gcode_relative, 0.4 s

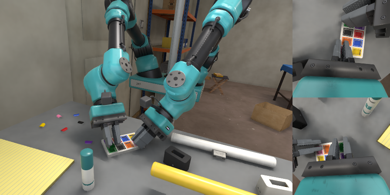R 800 66 40, 43 53 -73, 77 -63 -1, 14. L 747 123 27, 57 -45 -68, -63 -78 -1, 8. Camera 1133 286 332, -87 -34 -36, -39 92 8

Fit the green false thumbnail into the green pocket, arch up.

T1 G91 G1 X0.0 Y-2.2 Z-3.8 A0.0 B0.0 C0.5 S13.4
T2 G91 G1 X0.0 Y0.0 Z0.0 A0.0 B0.0 C0.0 S5.4
